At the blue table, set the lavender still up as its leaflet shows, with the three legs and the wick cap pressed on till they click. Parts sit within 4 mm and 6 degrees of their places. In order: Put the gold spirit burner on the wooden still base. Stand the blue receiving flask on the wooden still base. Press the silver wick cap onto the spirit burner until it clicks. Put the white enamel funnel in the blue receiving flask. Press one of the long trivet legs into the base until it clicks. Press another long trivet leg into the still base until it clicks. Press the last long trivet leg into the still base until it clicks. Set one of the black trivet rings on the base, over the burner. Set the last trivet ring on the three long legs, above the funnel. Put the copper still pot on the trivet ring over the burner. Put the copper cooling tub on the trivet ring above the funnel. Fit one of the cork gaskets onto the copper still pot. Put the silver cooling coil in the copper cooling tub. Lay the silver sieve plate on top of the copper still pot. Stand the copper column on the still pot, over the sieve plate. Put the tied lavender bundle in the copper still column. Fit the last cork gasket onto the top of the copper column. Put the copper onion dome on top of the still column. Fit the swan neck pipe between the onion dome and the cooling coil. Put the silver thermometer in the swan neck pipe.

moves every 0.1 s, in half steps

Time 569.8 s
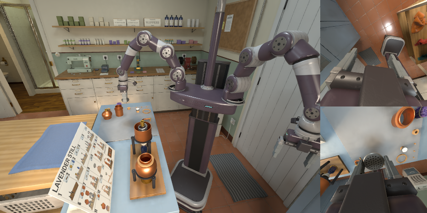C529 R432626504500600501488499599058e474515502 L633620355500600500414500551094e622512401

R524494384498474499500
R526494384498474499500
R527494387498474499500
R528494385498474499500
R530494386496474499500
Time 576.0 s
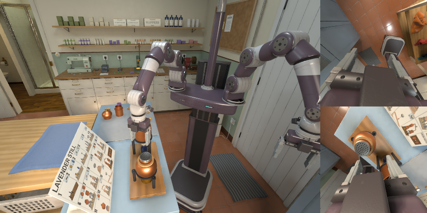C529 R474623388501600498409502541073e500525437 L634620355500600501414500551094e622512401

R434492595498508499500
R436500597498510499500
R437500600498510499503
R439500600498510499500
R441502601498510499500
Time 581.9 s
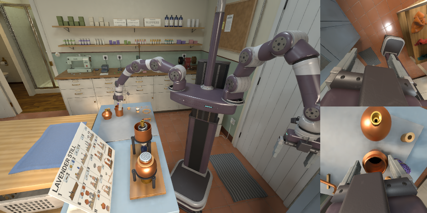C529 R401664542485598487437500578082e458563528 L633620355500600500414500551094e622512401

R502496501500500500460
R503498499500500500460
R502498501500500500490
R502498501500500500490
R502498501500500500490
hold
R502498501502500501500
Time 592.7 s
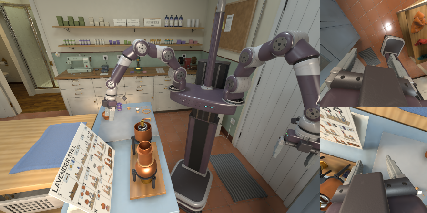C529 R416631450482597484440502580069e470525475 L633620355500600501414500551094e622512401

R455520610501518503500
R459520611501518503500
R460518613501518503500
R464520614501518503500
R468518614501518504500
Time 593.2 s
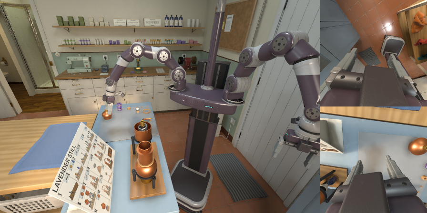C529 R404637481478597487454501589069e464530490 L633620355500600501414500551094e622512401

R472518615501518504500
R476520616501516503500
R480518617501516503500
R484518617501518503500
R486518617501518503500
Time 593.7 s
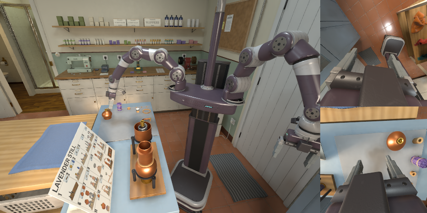C529 R398642511475596491468501595069e461537506 L633620355500600500414500551094e622512401

R490518618501518503500
R494520618501518503500
R499518617501518503500
R501518618501518503500
R504518619501518503500
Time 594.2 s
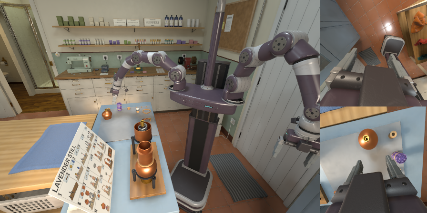C529 R396647541472596494484501599069e461547523 L633620355500600500414500551094e622512401

R509518616501518503500
R512518607501516503500
R513516592501514503500
R510510568501512503500
R508506542
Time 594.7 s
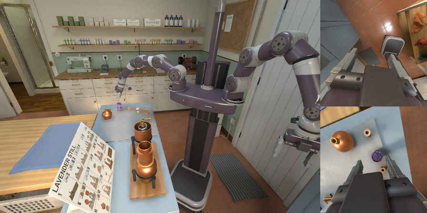C529 R399652565471596498496501600069e464557536 L633620355500600500414500551094e622512401

R505502518502504501500
R503498505
hold
hold
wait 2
R503498499
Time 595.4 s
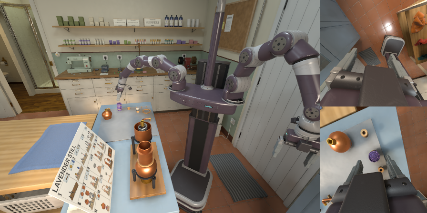C529 R399652566471596499497500600069e464558537 L633620355500600500414500551094e622512401

R504498495
hold
hold
hold
R496512499
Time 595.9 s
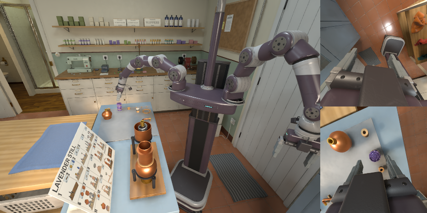C529 R399652566470596499497500600069e464557536 L633620355500600500414500551094e622512401

R492530498
R488548498
R485554500
R492546499
R498528499
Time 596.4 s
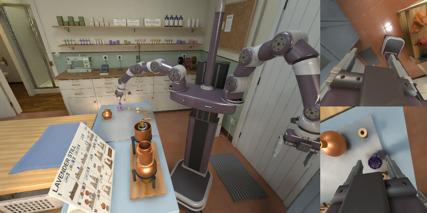C529 R396664566471596499497501600069e462570536 L633620355500600500414500551094e622512401

R503510499501500503500
hold
hold
hold
hold
R500498500500500500460
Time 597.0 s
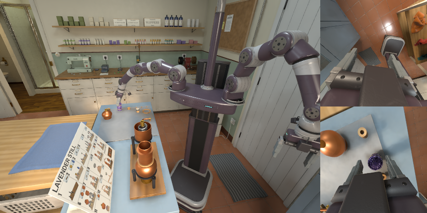C529 R396665565470595499497500600069e462571536 L633620355500600500414500551094e622512401

R500498500500500500460
R503498499500500500460
R503498499500500500490
R502498501500500500490
R502498501500500500490
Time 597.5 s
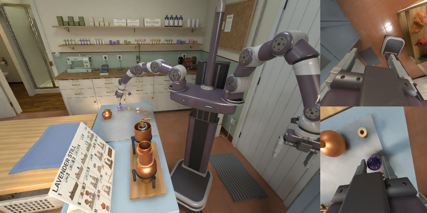C529 R396665566470596499497500600045e462571536 L633620355500600500414500551094e622512401

hold
hold
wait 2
R501482498
R500464494
R498450480500498500500
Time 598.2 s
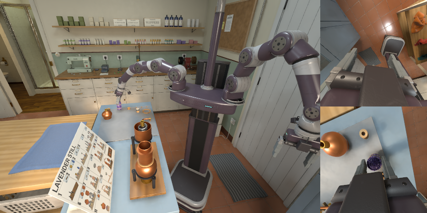C529 R396661565470595499497500600045e462568536 L633620355500600500414500551094e622512401

R498446460500496500500
R493450429501492498500
R491458403501488498500
R493464391501486498500
R496466386499486497500
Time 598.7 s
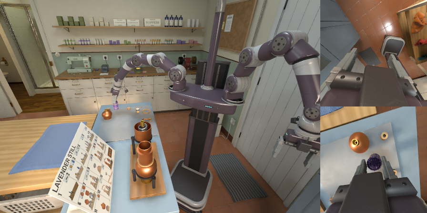C529 R394650543471596498488499599045e460552526 L633620355500600500414500551094e622512401

R501468385499486497500
R502466387500486500500
R506466387500486500500
R511466386499488497500
R515468387499488497500
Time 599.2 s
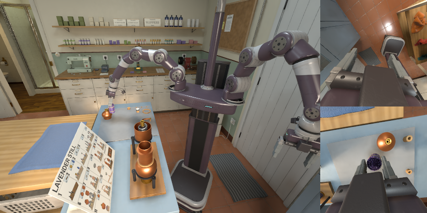C529 R395641514472596495477498597045e460539510 L633620355500600500414500551094e622512401

R517468388498486499500
R520466389498486499500
R522466390499486497500
R527468389499486497500
R531468390498486499500
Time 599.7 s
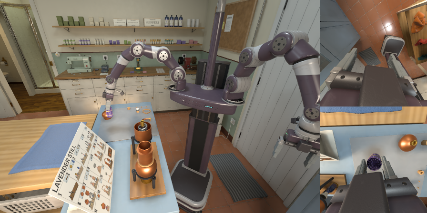C529 R401634485474596492466499594045e464530494 L633620355500600500414500551094e622512401

R534466391498486499500
R536466394498486499500
R539466395498486499500
R543466396498488499500
R545466397498488499500
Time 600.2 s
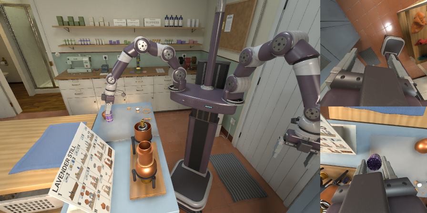C529 R411625458475596488455499589045e471522480 L633620355500600500414500551094e622512401

R547466397498486499500
R551466399498486499500
R555466400499486497500
R558466403499486497500
R562468404498486499500
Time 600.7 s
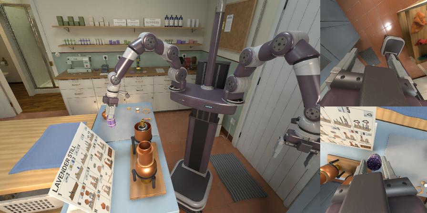C529 R424617432477596485445499583045e481516468 L633620355500600500414500551094e622512401

R563466407498486499500
R565466407498486499500
R568464410498486499500
R571466413498486499500
R573466414498486499500
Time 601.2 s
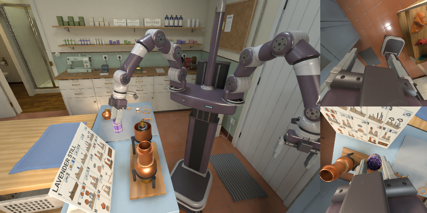C529 R442609409478596482435499576045e492512459 L634620355500600500414500551094e622512401

R575464417498486499500
R580464420498486499500
R581464423498486499500
R583464423498486499500
R584464428498484499500
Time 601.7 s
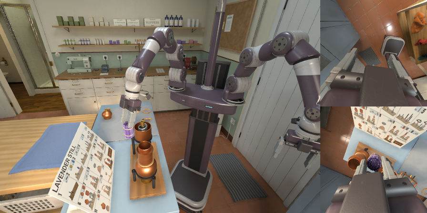C529 R463600388480596479426499568045e503510453 L634620355500600500414500551094e622512401

R586466433498484499500
R582468438498486499500
R570480451498490499500
R551496466498492499500
R529512482
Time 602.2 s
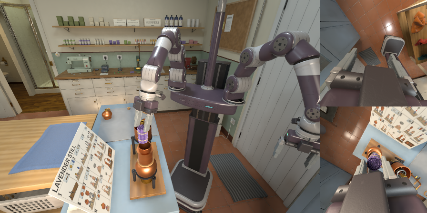C529 R480596375482595477420500560045e511510447 L634621355500600501414500551094e622512401

R512520495
R502516501
R499506502500498500500
hold
hold
hold
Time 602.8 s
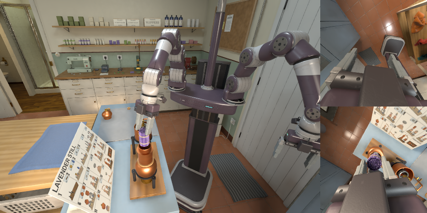C529 R481598374482596476420500559045e511512446 L634620355500600501414500551094e622512401

hold
R498498506
R496498507
hold
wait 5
R501508504498500499500
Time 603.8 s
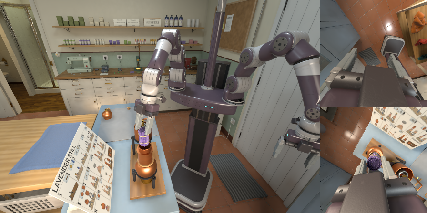C529 R481598375482596476420500559045e511511446 L634620355500600501414500551094e622512401

R502520507
R502526507
R501528504
R499540502
R499550502
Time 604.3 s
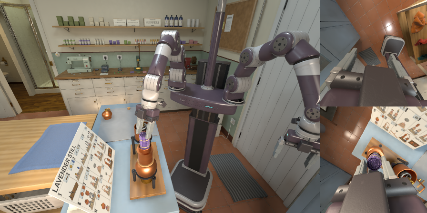C529 R481606375482595476420500559045e511514444 L634620355500600501414500551094e622512401

R499546502
R501534504498500499500
R501526504
R501522504
R499520504
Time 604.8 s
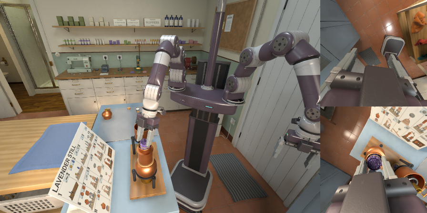C529 R481616375483595475420501559045e509518441 L634620355500600501414500551094e622512401

R499520504
R499518504
R499514502
hold
hold
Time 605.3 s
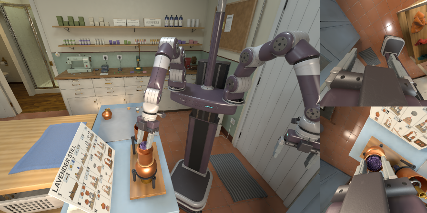C529 R481619375482595475420501560045e509520440 L634620355500600500414500551094e622512401

hold
R499506504501500498514
hold
hold
hold
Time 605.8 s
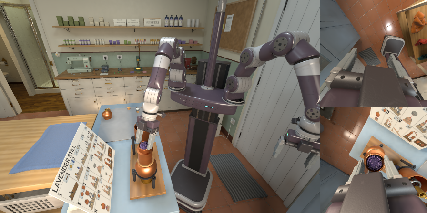C529 R481619375483595475420501560059e509521440 L634621355500600501414500551094e622512401

R499506504
hold
hold
R498490506
R494474506
R476464516500500500500
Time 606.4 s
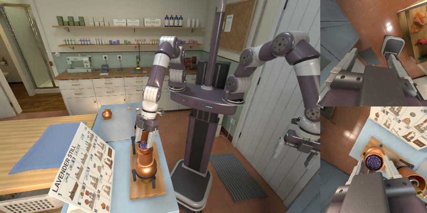C529 R480616375483595476420501560059e509519441 L634621354500600501414500551094e622512401

R459470531502500501500
R434490549504498499500
R418510562506498500500
R411524570507500498500
R413526575506500500500
